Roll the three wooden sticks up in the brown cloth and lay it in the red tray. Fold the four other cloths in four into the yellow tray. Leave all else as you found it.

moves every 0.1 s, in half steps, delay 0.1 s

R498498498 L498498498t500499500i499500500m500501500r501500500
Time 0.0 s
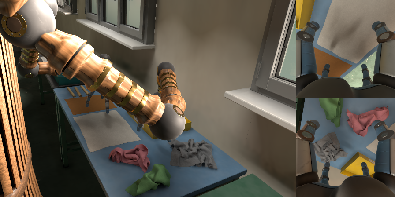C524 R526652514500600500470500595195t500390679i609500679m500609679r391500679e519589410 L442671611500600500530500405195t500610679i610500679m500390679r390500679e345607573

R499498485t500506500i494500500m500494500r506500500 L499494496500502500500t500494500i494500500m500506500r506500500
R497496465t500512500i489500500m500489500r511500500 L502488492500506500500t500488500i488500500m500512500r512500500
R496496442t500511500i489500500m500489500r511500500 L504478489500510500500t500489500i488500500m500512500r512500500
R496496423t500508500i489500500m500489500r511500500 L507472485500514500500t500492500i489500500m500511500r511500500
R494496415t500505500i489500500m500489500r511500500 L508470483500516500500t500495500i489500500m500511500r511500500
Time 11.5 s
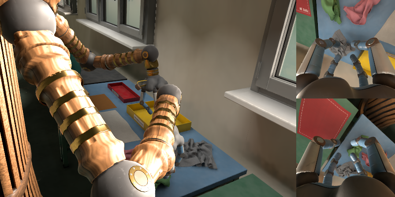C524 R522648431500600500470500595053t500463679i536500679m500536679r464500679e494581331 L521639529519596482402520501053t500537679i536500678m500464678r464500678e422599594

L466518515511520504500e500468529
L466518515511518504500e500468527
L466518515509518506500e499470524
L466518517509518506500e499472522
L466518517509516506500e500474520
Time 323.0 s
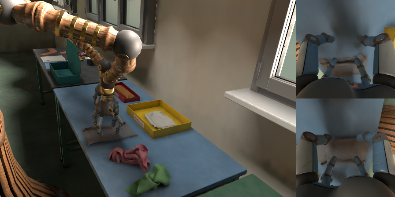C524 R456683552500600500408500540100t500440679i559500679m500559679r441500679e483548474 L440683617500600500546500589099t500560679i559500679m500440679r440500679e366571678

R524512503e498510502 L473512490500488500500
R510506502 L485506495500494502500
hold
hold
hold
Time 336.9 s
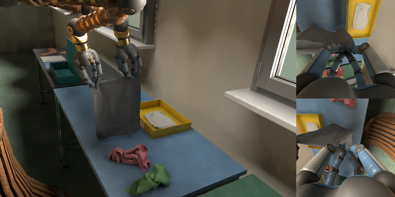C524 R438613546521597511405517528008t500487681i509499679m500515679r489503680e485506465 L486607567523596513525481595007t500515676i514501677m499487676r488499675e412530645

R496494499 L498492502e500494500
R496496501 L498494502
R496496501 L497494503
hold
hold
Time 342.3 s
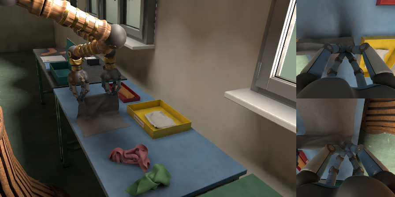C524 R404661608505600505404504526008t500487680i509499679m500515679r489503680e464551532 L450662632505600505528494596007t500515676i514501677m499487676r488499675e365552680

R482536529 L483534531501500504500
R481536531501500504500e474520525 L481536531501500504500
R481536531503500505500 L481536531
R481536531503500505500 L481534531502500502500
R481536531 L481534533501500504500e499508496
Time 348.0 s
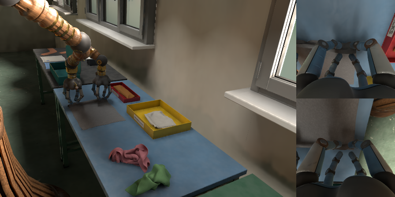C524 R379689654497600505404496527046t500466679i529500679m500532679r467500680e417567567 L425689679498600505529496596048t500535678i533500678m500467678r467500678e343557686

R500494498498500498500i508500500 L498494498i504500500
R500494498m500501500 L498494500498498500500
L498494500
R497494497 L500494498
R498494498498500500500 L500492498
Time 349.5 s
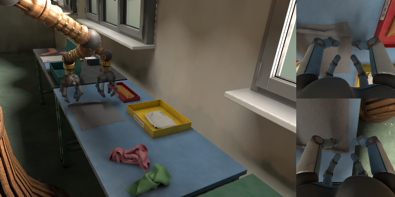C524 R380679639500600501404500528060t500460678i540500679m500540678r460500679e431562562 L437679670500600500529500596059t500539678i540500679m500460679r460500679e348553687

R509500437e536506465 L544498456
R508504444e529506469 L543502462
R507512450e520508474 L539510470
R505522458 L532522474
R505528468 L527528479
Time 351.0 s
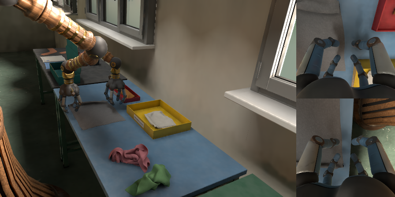C524 R384688620500600500404500528060t500460678i540500679m500540678r460500679e441568549 L453688658500600500529500596059t500539678i540500679m500460679r460500679e366561674

R504532499502504500500 L497530514500506500500
R504530499502504500500 L497528514
R504524499500504498500e487508505 L498524510500504498500
R502518498500504498500e489504506 L500516508
R500512498 L499510506502502500500
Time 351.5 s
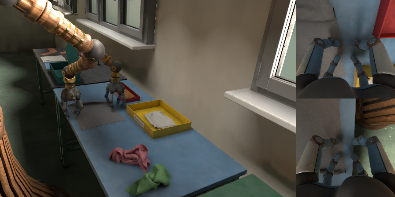C524 R385696621500600500405500532060t500460678i540500679m500540678r460500679e438572548 L453696662500600499533500594059t500539678i540500679m500460679r460500679e367565671

L498504502
hold
hold
R498500498
R498502498 L498500498
R498502498 L498502498
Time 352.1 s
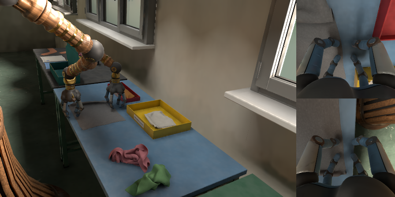C524 R386698621500600500406500533060t500460678i540500679m500540678r460500679e437572548 L453697663500600500534500594059t500539678i540500679m500460679r460500679e368566670

L499502496
R500500498
hold
R499500496 L500500498
R499500496
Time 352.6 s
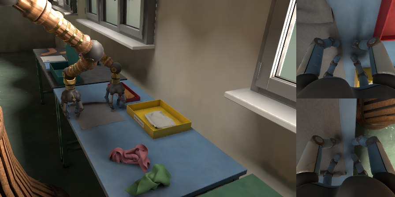C524 R386698621500600500406500533060t500460678i540500679m500540678r460500679e436573548 L453698663500600500534500594059t500539678i539500679m500460679r460500679e368566669

R500502498 L498500498
hold
Li501500501m500500501
Rt500500501
hold
Rt500502501i497500500m500498501r502500501 Lt500498500i498500500m500502500r504500499
R500502498t500505500i495500500m500496500r504500500 L497502497t500496500i495500500m500505500r506500499
R502502500t500505500i495500500m500495500r505500500 L495502495m500505500r506500500
R504502501t500505500i495500500m500495500r505500500 L493500494t500496500i496500500m500505500r504500500
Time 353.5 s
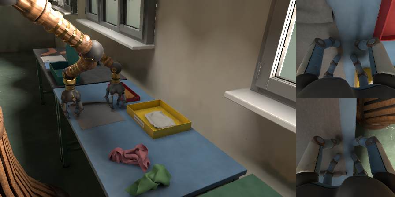C524 R386698621501600500406501533056t500463679i538500679m500538679r462500679e436573549 L453698663500600500534500594055t500537678i537500679m500463679r463500679e368567669

R506502501t500505500i495500500m500495500r505500500 L493500494t500496500i496500500m500504500r504500500
R506502501t500505500i495500500m500495500r505499500 L493500494t500496500i496500500m500504500r505500500
R506502501t500505500i495500500m500495500r505499500 L493500494t500496500i496500500m500504500r505500500
R506502501t500504500i495500500m500495500r505499500 L493500496t500496500i496500500m500504500r505500500
R506502499t500504500i495500500m500495500r504500500 L493500496t500496501i497500501m501504501r505500500
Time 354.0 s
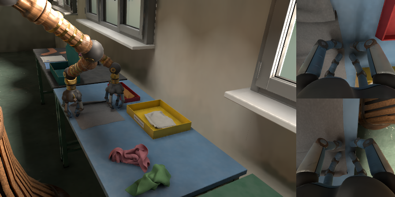C524 R387698622501600500406501533039t500472678i530500679m500531679r470500679e436573549 L452698662500600500534500594041t500531678i530500678m499470678r470500679e367567670

R506502499t500504500i495500500m500495500r504500500 L493500494t500496501i497499501m501503501r505500500
R506502501t500504500i495500500m500495500r504500500 L491500494t500495500i496499501m501504501r505500500
R506502501t500504500i495500500m500495500r504500500 L491500494t500494500i496499501m501504501r505500500
R506502501t500503501i495500500m500495500r504500501 L493500496t500494500i496500500m501504500r505500500
R506502501t500503501i495500500m500495500r504500501 L493502496t500495500i495500500m501505500r505500500
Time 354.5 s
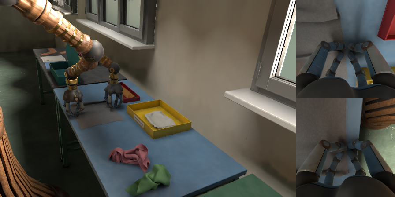C524 R388698622500600500406500533025t500479678i523500679m500523679r476500678e437572549 L450698661500600500534500594027t500524679i524500679m499477679r477500679e366567671

R506502501t500504500i495500500m500495500r504499500 L493502494t500494500i495500500m500505500r506500500
Rt500504500i495500500m500495500r505499500 L495500495t500494500i496500501m500504501r506500500
Rt500504500i495500500m500495500r505499500 Lt500494499i496499500m500504500r506500499
Rt500504500i495500500m500495500 Lt500494499i495499500m500505500r506500499
Rt500504500i495500500m500495500r505500500 L498502500t500495500i495499500m500505500r506500500
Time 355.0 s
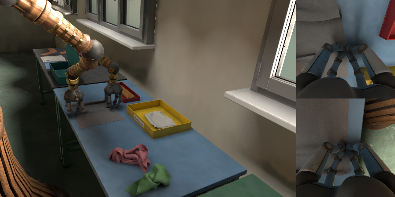C524 R390698623500600500406500533011t500485679i516500679m500516679r483500679e437572549 L449698660500600500534500594010t500515679i517501679m500484679r485500679e365567671

Rt500505500i494500500m500494500r505499500 Lt500496500i495500500m501505500r505500500
Rt500500499i493500499m500493499r506499499 Lt500495500i499499500m501501500r506500500
Rt500499499i492500499m500497499r502499499 Lt500494499m501501499r509500500
Rt500505498i493500497m500493497r506500497 Lt500493499r510500499
R502504498t500510496i490501493m501489493r511500494 Lt500492500
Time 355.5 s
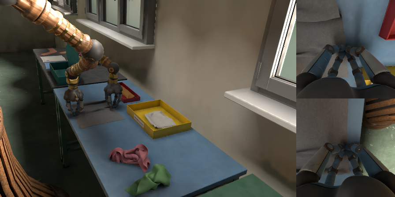C524 R389698623500600500406500533008t500485680i512499681m499513681r486500680e437572549 L449698661500600500534500594004t500509680i515500680m499485680r490499682e365567671

Rt500512495i487501491m502485491r515500492 Lt500493496i491500496m500509496r510502495
Lt500489492i486500493m500515493r516502492
Lt500488491i483500492m500518491r520503490
hold
R501496496 L495500495
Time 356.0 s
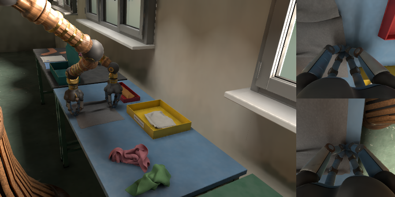C524 R389698623500600500406500533005t500488680i512499680m500513680r486501680e437572549 L449697661501600500533500594003t500509681i513501680m500486680r492498683e365566671

R501484496 L495488495
R500466498 L497468497i486499492
R500452498 L499450496
R501446496 L499444494
R499446496502502500500e525474499 L497444493
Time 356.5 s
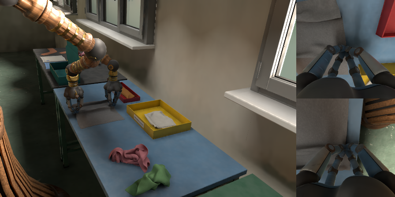C524 R390692623501600500406500533004t500488680i511498680m499512680r486502680e441570548 L449692660500600500534500594003t500509681i513501680m499486680r491498683e362563675

R499448494 L499446494502498500500
R499446494504498499500r514498492 L501446494504498499500e503470517
R499446494505498497500 L502446492505500497500e502466519
R497446493505500497500 L502446490504500499500
R495448493505500497500 L503446488504498499500
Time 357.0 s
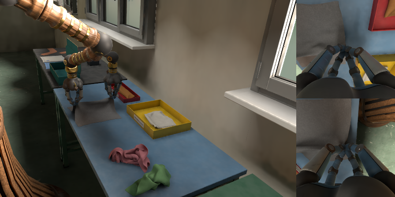C524 R390676622502600504406500533004t500489679i511498680m499512680r486502680e448562546 L449676659502600503533496594003t500509681i513501680m499486680r491498683e360554681

R498448491505498497500 L503446488504498499500
R498448491504498499500e521472496 L503446488506500499500
R502448490504498499500 L503448486507500497500
R503446486507498497500 L504444482507498497500
R503442484507498497500 L505442478506498499500
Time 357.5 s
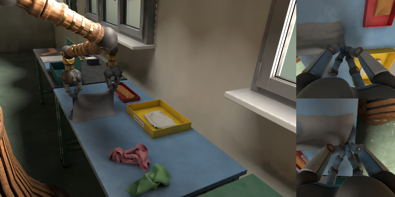C524 R390662621504600509405501532004t500489679i511498680m499512680r487503680e455555544 L450662657504600509532490594003t500509681i513501680m499486680r491498683e360547685

R504442480506498499500 L507442475508498500500e522468503
R505444477506498499500 L508444473508498500500e527468500
R508452473507498497500 L510452471508498500500
R506464471507498497500 L511464468506498499500
R509478469506500499500e522486472 L511474466506498499500m501516492
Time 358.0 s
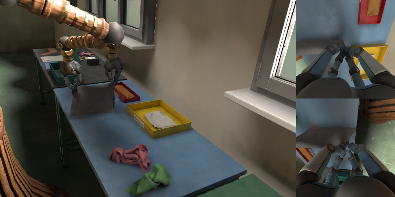C524 R392646616505598517405500530004t500489679i511498680m499512680r487503680e463549538 L453646651505599516529483594002t500509681i513501680m499487680r491498683e364539686

R511488466506500501500e524488466 L514484464506500501500
R513492460505498503500 L517492457505500503500
R518494455503500503500 L521496451505500503500
R521496451503500503500 L521496449505500503500
R520498453503500503500 L520496455505500503500
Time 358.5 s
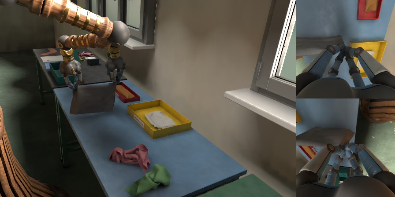C524 R396643606504597522404497530004t500489679i511498679m499512680r487503680e469546527 L457643640504598521529479593002t500509681i513501680m500487681r491498683e374538681

R516498463504500501500 L516496463
R510498473502500500500 L511498470504500501500
R504500482 L504498482
L499498494e512496492
hold
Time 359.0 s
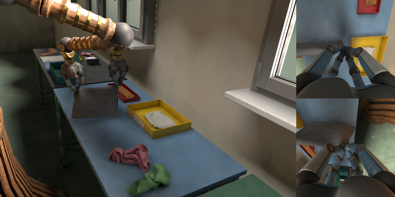C524 R400642598503597525405495529004t500489679i511498679m499512680r487503680e474546516 L462642631502597525529476592002t500509681i513501680m500487681r491498683e382539675

hold
hold
hold
hold
hold
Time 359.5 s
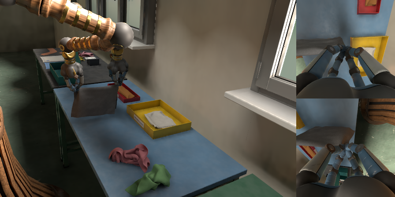C524 R400642598503597524405495529004t500489679i511498679m499512680r487503679e474546516 L462642632502597525529476592002t500509681i513501680m500487681r491498683e383538675

hold
hold
hold
hold
R498498498502500500500
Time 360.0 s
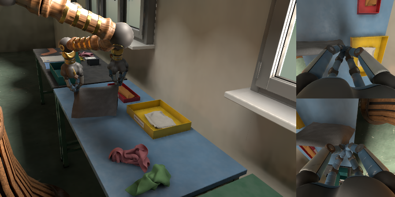C524 R400642598503597524405495529004t500488679i511498679m499512680r487503679e474546516 L462642632502597525529476592002t500509681i513501680m500487681r491498683e383538675

hold
hold
hold
hold
hold
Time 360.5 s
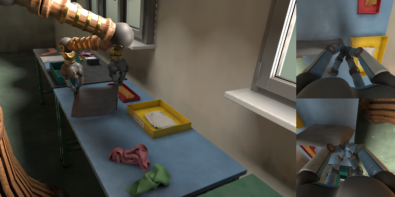C524 R400642598502597525405495529004t500488679i511498679m499512680r487503679e474546515 L462642632502597525529476592002t500509681i513501680m500487681r491498683e383538675

hold
hold
hold
hold
hold
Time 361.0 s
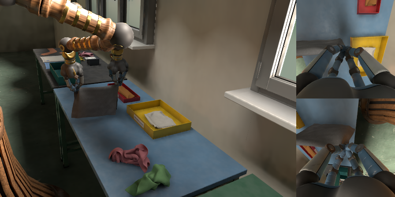C524 R400642598502597525405495529004t500488679i511498679m499512680r487503679e474546515 L462642632502597525529476592002t500509681i513501680m500487681r491498683e383538675

hold
hold
hold
hold
hold
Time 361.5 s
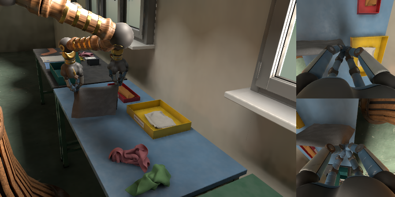C524 R400642598502597525405495529004t500488679i511498679m499512680r487503679e474546515 L462642632502597525529476592002t500509681i513501680m500487681r491498683e383538675

hold
hold
hold
hold
hold
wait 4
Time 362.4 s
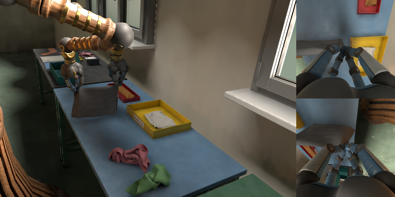C524 R400642598502597525405495529004t500488680i511498679m499512680r487503679e474546515 L462642632502597525529476592002t500509681i513501680m500487681r491498683e383538675

hold
hold
hold
hold
hold
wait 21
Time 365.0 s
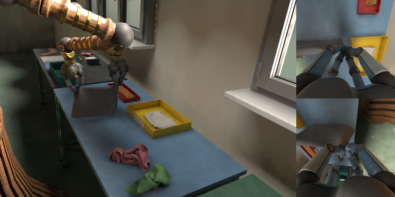C524 R400642598502597525405495529004t500488680i511498679m499512680r487503679e474546515 L462642632502597525529476592002t500509681i513501680m500487681r491498683e383538675

hold
hold
hold
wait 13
R499510494 L499510494
R501522488500500502500 L501522488502500502500
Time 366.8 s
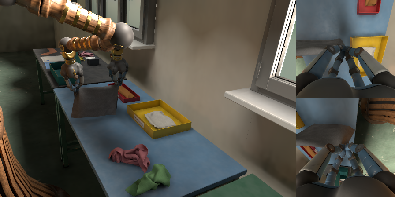C524 R400642598502597525405495529004t500488680i511498679m499512680r487503679e474546515 L462642632502597525529476592002t500509681i513501680m500487681r491498683e383538675

R504530480501500504500 L502530480501500504500
R507534475503500505500 L505534475501498504500
R513534470503498505500 L511532468501498504500
R516530465e510498461 L515528466502500502500
R518528465502500502500 L518528465
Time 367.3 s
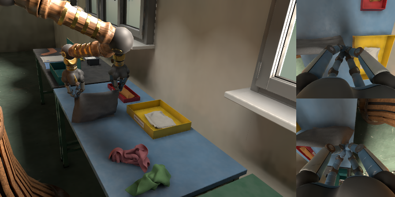C524 R402651593499597526405491529004t500488680i511498679m499512680r487503679e474550508 L463651626498597525529476593002t500509681i513501680m500487681r491498683e388544668

R515528466 L517528467502500500500
R515530466500500502500 L515530466
R515532468 L513530468500500500500e524518462
R515530470 L513528468498500500500e524516462
R515530468498500500500 L515530468
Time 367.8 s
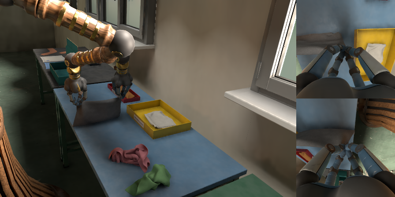C524 R407660584497596527405489529004t500488680i511498679m499512680r487503679e476551497 L468659617497596526530476592002t500509681i513501680m500487681r491498683e395549658

R515532468 L515530470500500500500
R515532468 L513530470
R513530468 L513530468
R515530468500500502500 L513530468
R515530468 L515530470
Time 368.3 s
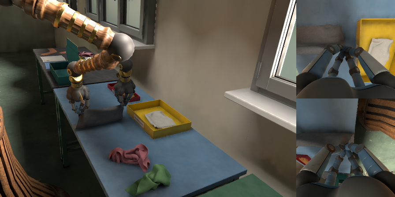C524 R411669575497597526405490529004t500488680i511498679m499512680r487503679e476553489 L473669609496597526530477593002t500509681i513501680m500487681r491498683e400555647

R515530468 L515530468498500500500
R513530468 L515528468
R515530470498500500500 L515528470
R515530470 L513530470e517514448
R515530468 L515528468498500500500e518512446
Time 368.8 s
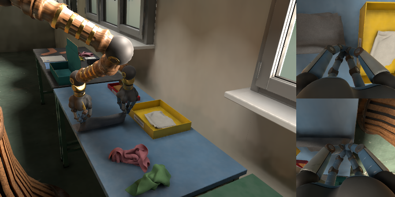C524 R416678566496597525405489529004t500488680i511498679m499512680r487503679e475554482 L478678600495597525530477593002t500509681i513501680m500487681r491498683e404560634

R513530468 L515526468e514514446
R513530468498498500500 L513528468
R515528468 L513528470498500498500
R515528470498500502500 L515528470
R515530470 L515528468498500498500
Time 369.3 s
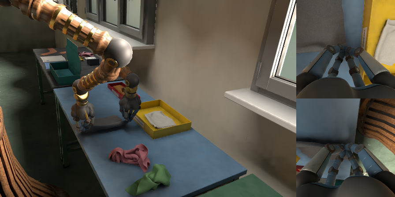C524 R421686557496597524405489528004t500488680i511498679m499512680r487503679e474555475 L483686591495597524530479593002t500509681i513501680m500487681r491498683e408564619

R515530470498500500500e490514471 L513530470498500500500
R512528474497500497500e483524466 L511526476497500497500
R509522479495500497500e483522474 L507522479495500495500
R505518485e487516483 L503516484
R504512491e492510490 L502510490
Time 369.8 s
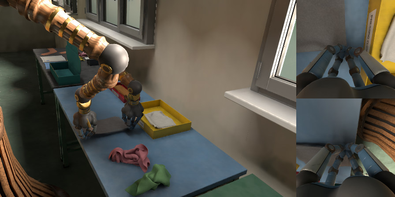C524 R425695549496598522405490528004t500488680i511498679m499512680r487503679e471560468 L487695583496598521529481594002t500509681i513501680m500487681r491498683e409568603

R501506496498500498500e497506497 L499504496498500498500
hold
hold
hold
R496498499
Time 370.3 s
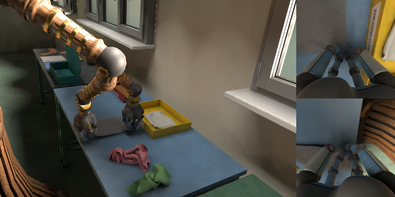C524 R426697548497598520404491528004t500488680i511498679m499512680r487503679e470561466 L488696582497598520529482594002t500509681i513501680m500487681r491498683e409569600

hold
R496498501 L496494501
hold
L495496503
hold
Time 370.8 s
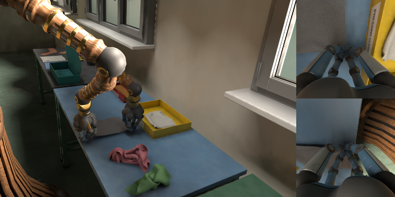C524 R426696548497598520404492528004t500488680i511498679m499512680r487503679e470561466 L488696582497598520529482594002t500509681i513501680m500487681r491498683e409569601

hold
hold
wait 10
R498496502498500500500t500504496i492502494m501492494r507497495 L494496501498500500500t500493495i491499494m500510493r514502493
R498494500t500480503i515502500m501514500r486497500 L494492501t500515501i513499500m500486500r489502501
R498494500496500499500t500461501i541502502m501536502r461497501 L496490501497500497500t500541500i538499500m500462500r459501499
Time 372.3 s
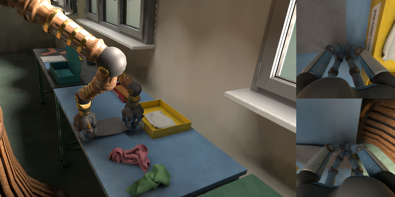C524 R426696548497598520404492528005t500487679i511498679m499512679r487503678e470561466 L488696582497598519529482594004t500510681i513501680m500487680r491499683e409569602

R498494500497500497500t500459500i549502502m501551503r455498502 L494492499t500546499i540499501m500456500r453501498
R496492501t500476498i536501500m500536500r466499500 L494492499496500499500t500535499i530499500m500468499r463500497
R496492501498500500500t500487498i517500498r483500499 L496490499496500499500t500515497i519500499m500482498r477500496
R498492500496500499500m500505498 L496490499i510500499
R498492500 L496490501498500498500
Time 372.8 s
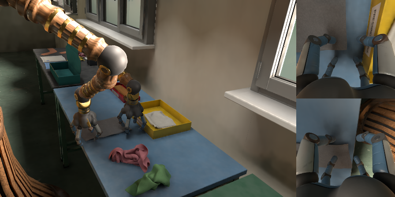C524 R426694548498598517404493529096t500443679i559500679m500559679r442500679e471560468 L487694581498599517529484595097t500559679i556500679m500443679r444500680e408568607

R498492500498500498500 L494490501m500499500
R498492502498500498500 L496490501498500500500
R498490502 L496488501498500500500
R498490500496500499500 L496488501498500500500
R498490500 L496488499496500499500
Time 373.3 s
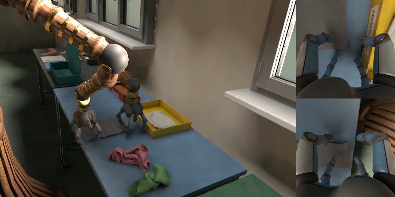C524 R426692548500599516404495529099t500441679i560500679m500560679r440500679e471559469 L487692581500599515529485595099t500560678i559500679m500440679r440500679e408568612

R498486502 L496486501
R495472503498500500500 L492472507498500500500
R495458505496500499500 L489458512496500499500e501480545
R494450507494500499500 L485450521494500499500
R497450505492500498500 L479448530494500501500
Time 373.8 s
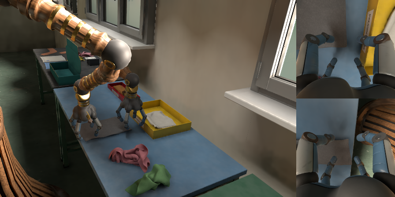C524 R426685548500599513404496529099t500441679i560500679m500560679r440500679e474555470 L486684583501599512528488595099t500560678i559500679m500440679r440500679e407565621

R502460500494500501500 L469458538493500503500
R509474494496500501500 L463472547494500501500
R517482489496500499500 L456482554496500501500e465494568
R523484487496500499500 L449484559496500501500e460492571
R529486488496498501500 L442486561495500503500e452496570
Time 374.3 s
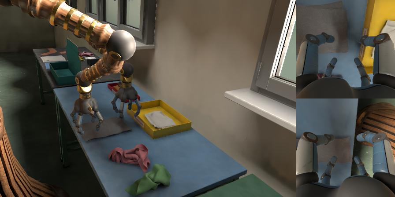C524 R429676547501600508404498529099t500441679i560500679m500560679r440500679e478547472 L477676595501600507529493596099t500560678i559500679m500440679r440500679e399561642

R533488491496498501500 L438488560495500503500e449498567
R531490496496500501500e502488490 L439490556496498501500e448498562
R530492502496500499500e496504479 L440492551496498501500
R531492507496500499500e499500496 L437490544
R536490514496500499500 L432490539497500503500
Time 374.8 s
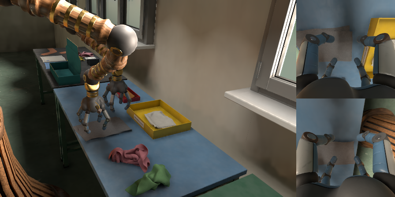C524 R438673545500600504404499529099t500441679i560500679m500560679r440500679e479542469 L460673610501600503528496596099t500560678i559500679m500440679r440500679e383560662

R539492519496500499500 L429494536495500503500
R542494521496500499500 L426494529
R546494524 L424494521498500502500
R550494525498500500500e501498513 L428496509498500502500
R548498527e494518499 L435500498498500502500
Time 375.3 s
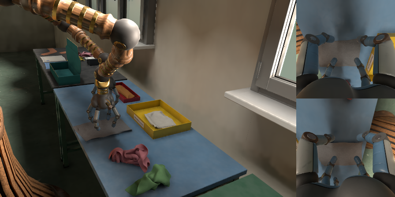C524 R451672551500600501404500528099t500441679i560500679m500560679r440500679e481538473 L440671618500600500528499596099t500560678i559500679m500440679r440500679e366559676

R542502523e495518505 L444502492
R533502519e499508514 L457502491
R521502515 L471502492
R510500508 L483502494
hold
